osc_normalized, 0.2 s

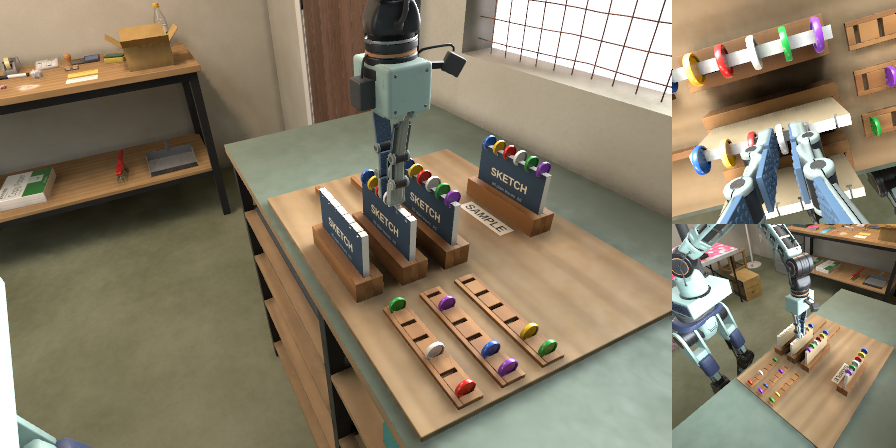R 579 39 139, 0 -1 -100, -20 -98 1, 13. Base. Camera 212 -377 457, 45 70 -56, 81 -58 -7

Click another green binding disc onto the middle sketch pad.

[-0.002, -0.017, 0.116, 0.000, 0.000, 0.000, 0.80, 0.000, 0.000, 0.000]
